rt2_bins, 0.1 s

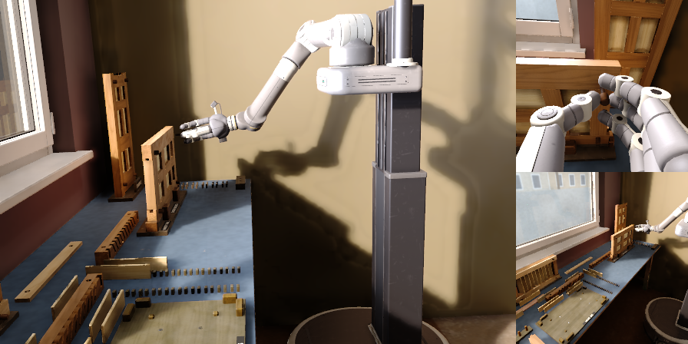R 650 -347 261, 98 -8 -19, -8 -100 0, 10, tips 0 -14 175, 30 4 176, 0 20 178, -30 5 176. Base. Camera 423 1704 529, -2 -98 -21, -100 3 -4

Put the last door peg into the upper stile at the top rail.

0 129 128 128 127 128 126 255 128 128 128 128 128 128 128 128 128 128 128 128 128 128 128
